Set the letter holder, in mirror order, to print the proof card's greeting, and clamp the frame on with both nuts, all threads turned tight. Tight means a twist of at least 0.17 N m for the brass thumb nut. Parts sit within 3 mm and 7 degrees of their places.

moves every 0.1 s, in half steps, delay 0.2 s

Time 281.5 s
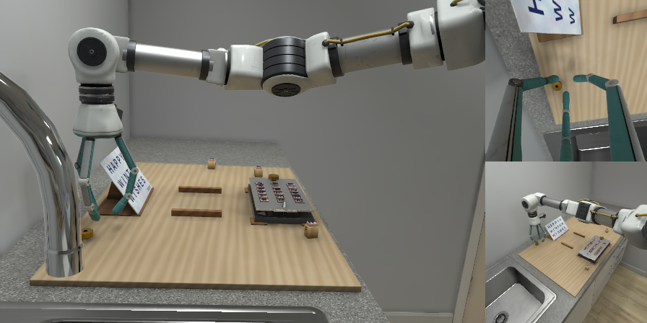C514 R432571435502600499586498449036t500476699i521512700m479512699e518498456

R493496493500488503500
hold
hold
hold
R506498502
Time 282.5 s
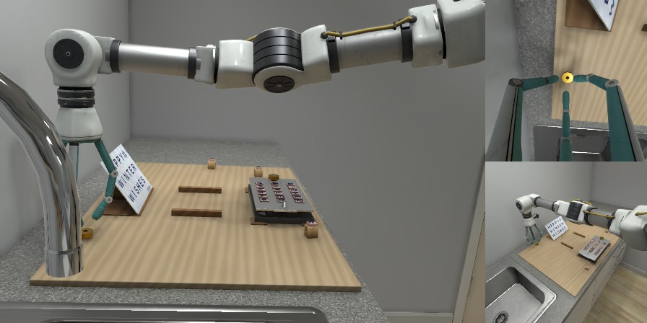C514 R428572432500600500593500464036t500476699i521512700m479512699e516498452

R506528502
R507526500t500502501i497498500m502499501
R507520500t500507501i495497500m507496501
R507512500t500505500m504498500
Rt500506500i495497500m506497500
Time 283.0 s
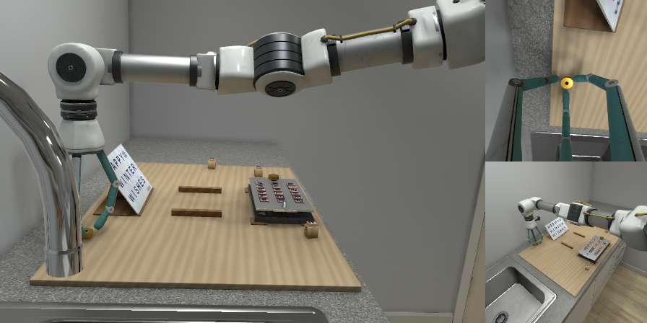C514 R428578433500600500593500463033t500477700i519511700m480511700e517500451

R506500499t500503499i497498499m504498499
Rt500509497i490494496m511494496
Rt500514494i482490492m519489492
Rt500516494i478488491m521488491
hold
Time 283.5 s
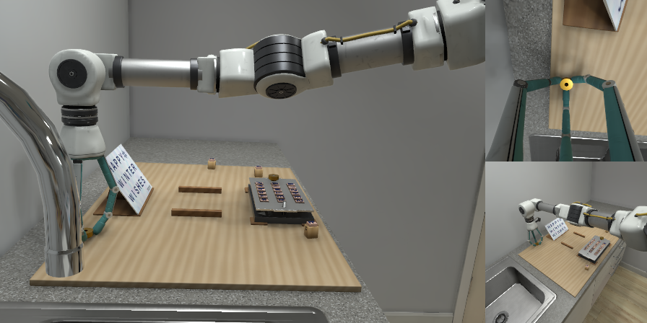C514 R428580433500600500593500463022t500483699i516509699m485508699e517500451

hold
R506490499
R506480499m521489492
R506466499
R510452500500498503500
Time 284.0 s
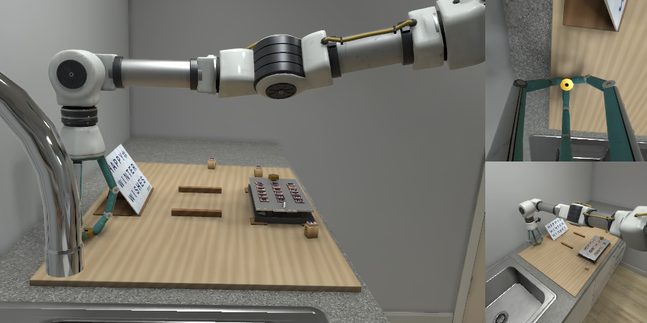C514 R428580433500600500593500464021t500484698i515510699m486508699e517500451

R518442503500488503500
R529440508500476500500
R547444514500454500500
R565450520500436500500
R586462525500414500500t500514496i479487492m521490492
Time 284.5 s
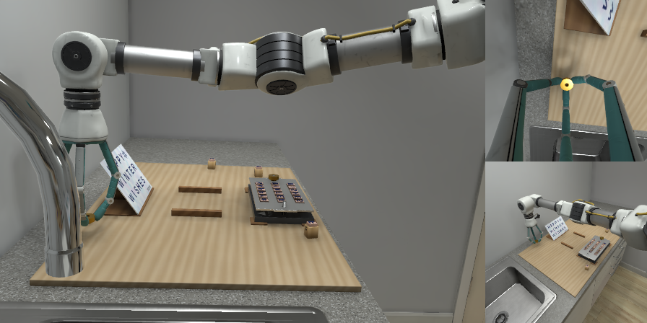C514 R429571434499600500595501469021t500484698i515510699m486508699e518498456

R599474530501400498500
R608486531501390498500
R611492531500384497500
R613496532500382497500
R614496533500382497500
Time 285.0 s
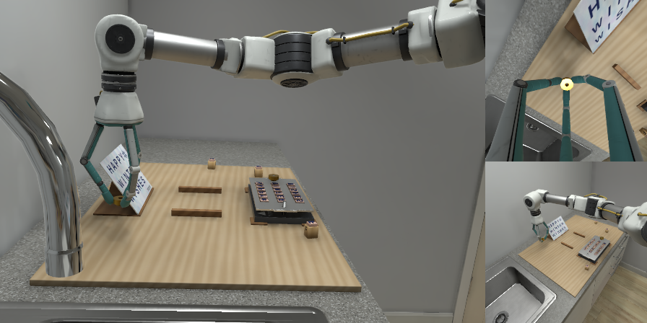C514 R447565440498600501594501535021t500484698i516509699m486508699e531493482

R614498533500382497500
R613496532500382497500
R610496533500382497500
R610498533500384497500
R611498534500384497500
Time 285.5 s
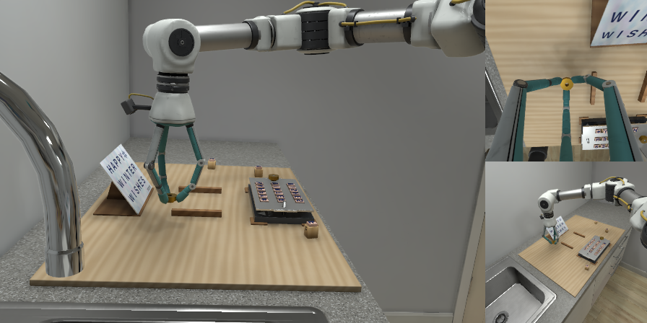C514 R468565446499600501543500590021t500484698i516509699m486508699e541477496

R611498534500384497500
R612498537500384497500i477488491
R610498535498382499500
R610498535498382499500
R611496534500382500500
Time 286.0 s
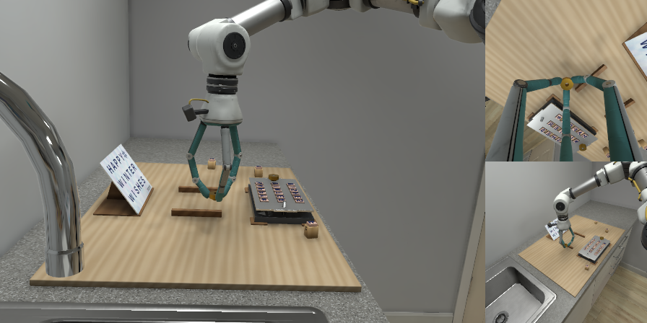C514 R490565453499600501462499592021t500484698i516509699m486509699e554451502

R610496533501384498500e573458518
R606498530501390498500
R594502527501402498500
R578504522501418498500
R557506517501438498500
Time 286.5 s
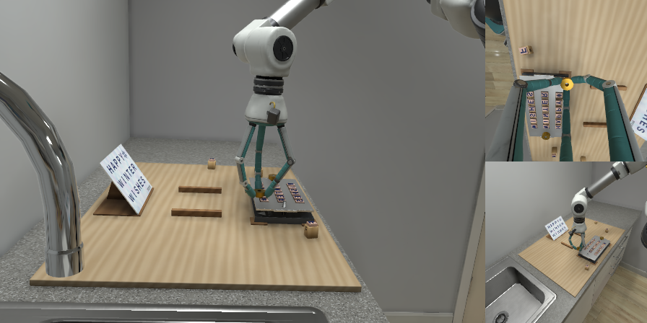C514 R512565461499600500406499534021t500484698i516509699m486509699e569438506

R537506510501458498500
R522504504
hold
hold
hold
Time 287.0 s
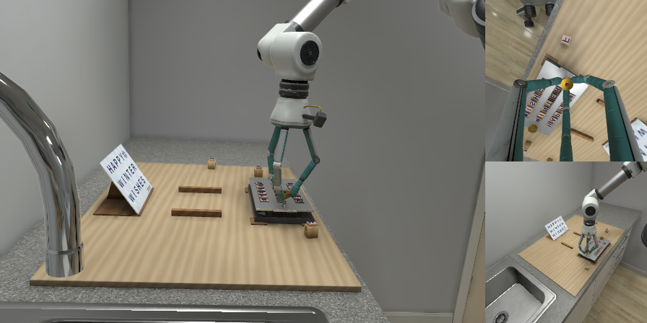C514 R524566464499600500400499491021t500484698i516509699m486509699e577435507

hold
hold
hold
R500498500500498500500t501513496m521490492
hold
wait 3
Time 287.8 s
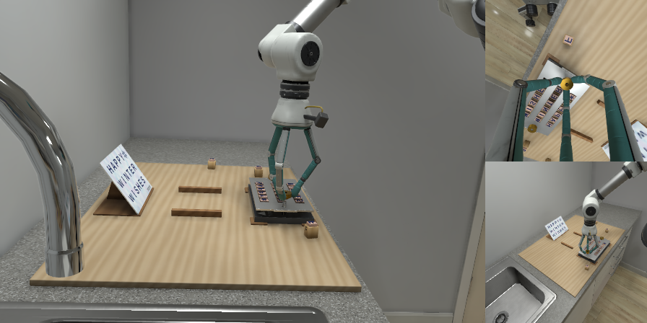C514 R524566465499600500401500489021t500484698i516509699m486509699e577435507

R501500498
R503502500
R503504500
R503506500
R501508498
R501510498
R501510498
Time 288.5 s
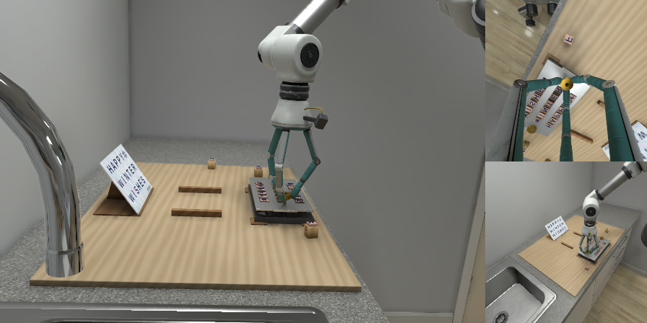C514 R524567465500600500401500489021t500484698i516509699m486509699e576435507

R502510497
R502508497
R502508497t501513496i477489490
hold
hold
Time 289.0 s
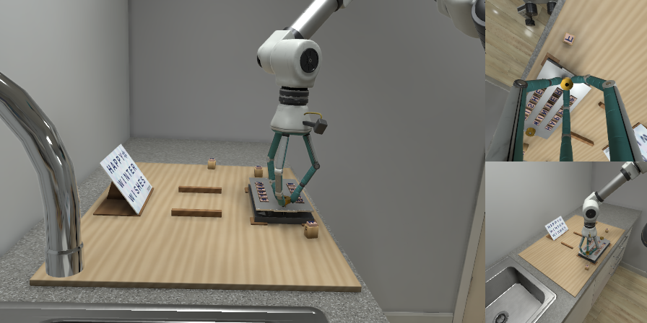C514 R524570465500600500401500489021t500484699i516509699m486509699e575437507

hold
R501500498500526500500
R502500497500556500500t501512496i478489491m520491492
R502500497500590500500
R502500497500614500500
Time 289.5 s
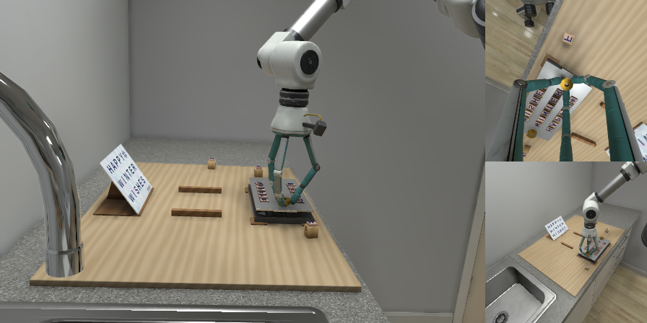C514 R524570465499600500400499496021t500484699i515509699m486508699e575437507

R502500497499628502500t501512497i479490492m519491493
R504500495499634502500
R504500495499636502500e489492492
R502500494500638500500
R501500496500638500500
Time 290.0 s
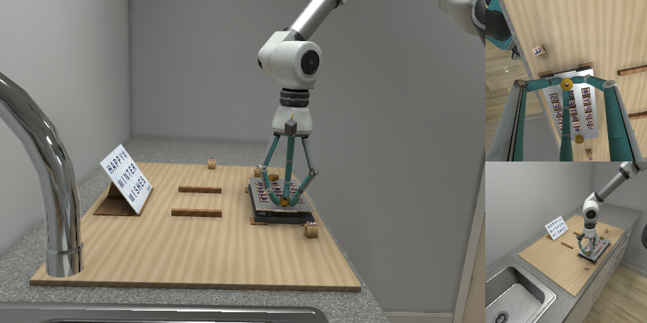C514 R525570465499600500429499570021t500484699i515509699m486508699e573434505

R501500496500636500500
R501500496499636502500
R501500496499636502500
R501500496499638502500
R501500496499636502500
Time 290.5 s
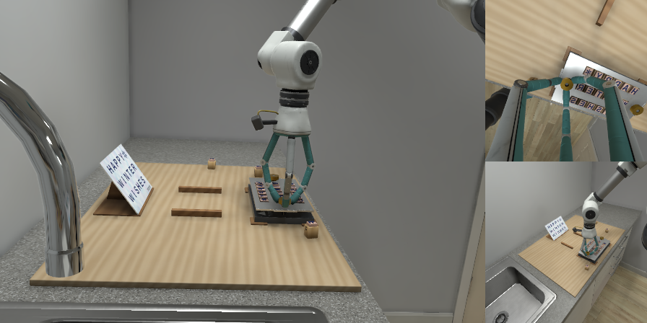C514 R524570464500600501518500598021t500484699i515510699m486508699e570430502

R500500497499636502500
R500500497500636500500
R500500497500636500500
R500500497500638500500
R500500497499638502500
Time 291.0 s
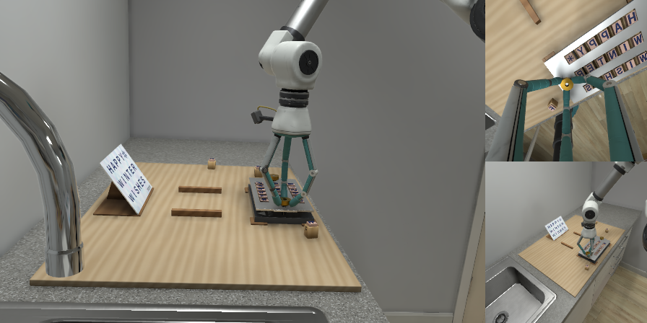C514 R524570464499600500591500541021t500484699i516510699m486509699e566425497

R501500498499638502500
R501500498499636502500
R501500498499636502500
R501500498499636502500
R501500498499636502500
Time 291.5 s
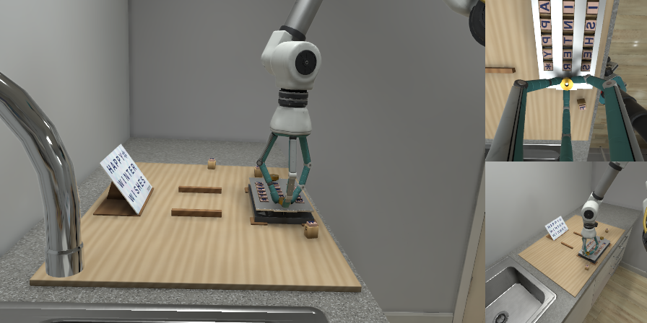C514 R524570464499600500585501448021t500484699i516509699m487509699e560419488

R501500498500636500500
R503500500498636499500
R503500500497638500500
R503500500499634502500t501512496m517492493
R503500500499620502500
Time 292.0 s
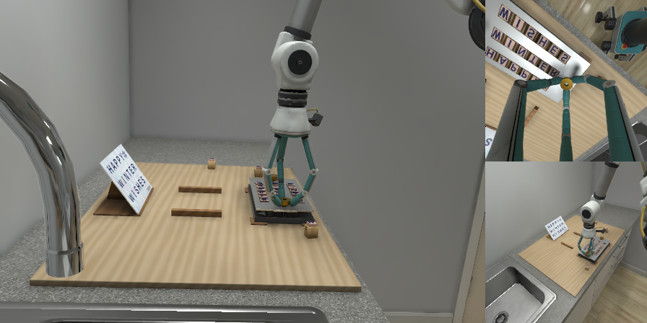C514 R524570464500600500505500400021t500483699i516509699m487508699e554413476

R503500500500598500500
R503500500500564500500
hold
hold
R502500497499504502500
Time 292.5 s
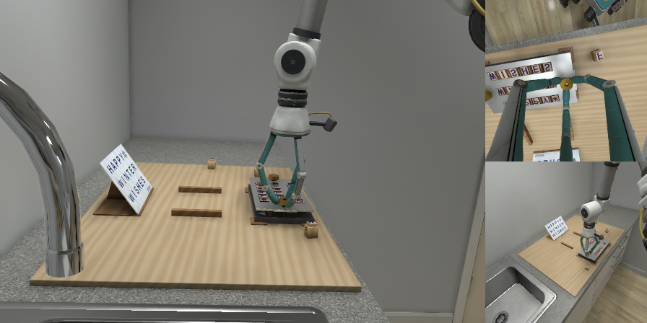C514 R524571465500600500437500422021t500484699i516509699m486508699e551411470

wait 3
Rt501506498i489495496m509496497
Rt500501500i500500501m500500501
R502498497t500499500i501501500m499500500
R504498495500494500500t500499500i501501500m499501500
R504498495500472500500t500498500i501501500m499501500
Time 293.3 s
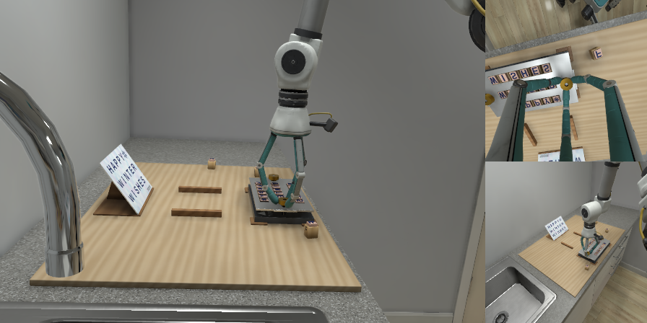C514 R524571465500600500436500423023t500482699i517509699m485509700e551411470

R504496495500444500500t500498500i502501500m498502500
R502496497500412500500t500497500i502501500m498502500
R503496500500386500500e518518543
R502496501500370500500
R502498501500364500500t500499500m498501500
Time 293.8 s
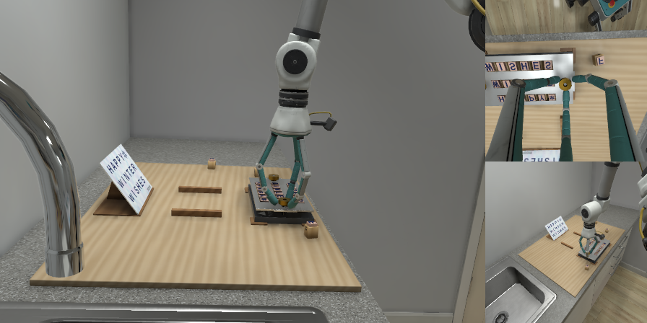C514 R524570464500600500465500406030t500478699i519511699m482511699e552412473

R502498501502364501500
R503498500502362501500i501501500
R503498500502362501500
R503498500500362500500t500499500
R503498500501362498500
